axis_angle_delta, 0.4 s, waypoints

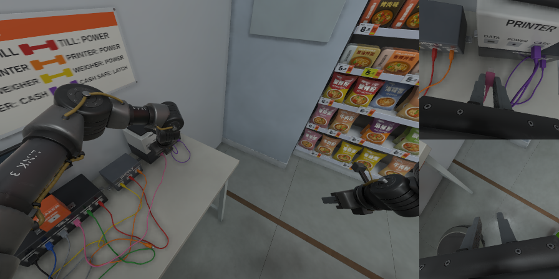R 414 -428 149, 41 8 -91, 17 -98 -1, 30. L 665 234 124, 33 38 -87, 75 -66 0, 16. Base. Head 0 42. Camera 134 0 688, 74 0 -67, 0 -100 0

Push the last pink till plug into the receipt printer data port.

right position: 0.0 0.0 0.0
left position: 0.8 1.3 0.1; rotation: 0.05 0.00 1.00 7.3; gripper: 0.0
base: 0.0 0.0 0.0
